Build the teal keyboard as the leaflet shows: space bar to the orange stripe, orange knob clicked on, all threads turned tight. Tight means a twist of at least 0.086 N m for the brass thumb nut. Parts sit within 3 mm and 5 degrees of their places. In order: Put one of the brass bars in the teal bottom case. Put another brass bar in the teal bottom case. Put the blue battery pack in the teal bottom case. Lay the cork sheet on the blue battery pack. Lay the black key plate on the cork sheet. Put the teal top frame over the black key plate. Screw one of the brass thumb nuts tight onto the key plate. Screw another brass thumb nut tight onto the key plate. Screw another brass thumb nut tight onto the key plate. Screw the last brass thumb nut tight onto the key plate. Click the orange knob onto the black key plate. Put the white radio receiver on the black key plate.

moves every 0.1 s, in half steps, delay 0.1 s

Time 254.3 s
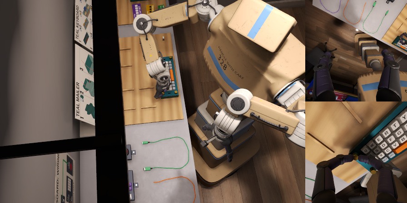C565 R500896444500600500575500566010t500486630i500512631e481798486 L549790339500600500445500583126t500575646i500426647e602720327

R503498499501618503500e505512503
R503498499500620500500
R502498501500620500500
R502498501500618500500
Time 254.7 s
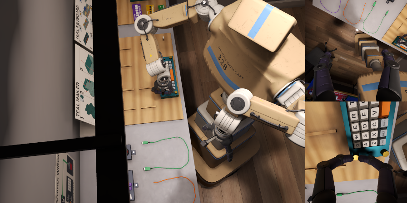C565 R500896443500600500598500481010t500486630i500512631e482801487 L549790339500600500445500583126t500575646i500426647e602720327

R502500501502618501500
R502500501502620501500e504510501
R500500500501618503500e498498496
R500500500501620503500
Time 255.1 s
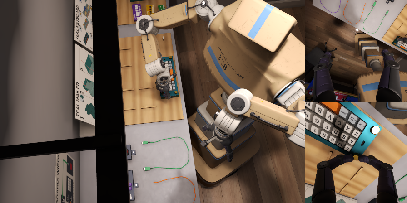C565 R500896443500600500548500412010t500486630i500512631e484805489 L549790339500600500445500583126t500575646i500426647e602720327

R499498502499620502500e500500500
R501498503500618500500e497494498
R501500503500618500500
R501498503502618501500
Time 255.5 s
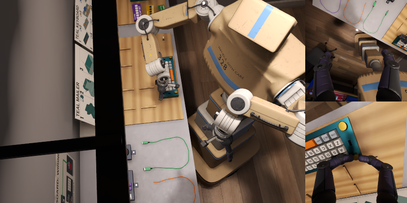C565 R499896443500600500461500408010t500486630i500512631e483804489 L549790339500600500445500583126t500575646i500426647e602720327

R501498503501614503500e505510503
R501500503499568502500
hold
R501498503500504500500
